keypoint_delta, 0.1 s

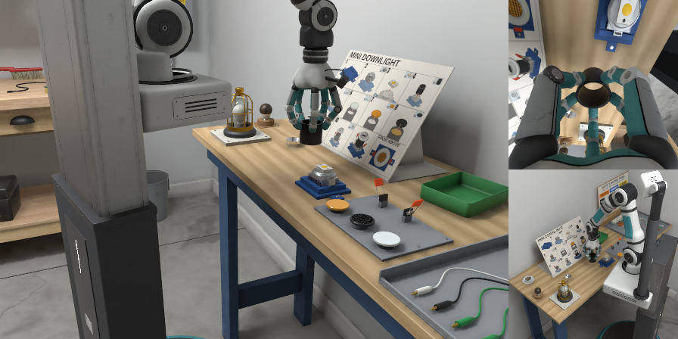R 144 282 1063, 0 100 1, -93 -1 37, 51, tips 0 -33 146, 31 -11 146, 20 27 147, -20 27 146, -31 -10 147. Base. Camera 405, 0 36 93, 100 0 0

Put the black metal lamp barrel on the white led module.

R508499442488499505513500488t500508497i489504496m491489495r508490495l513505494 B500500500
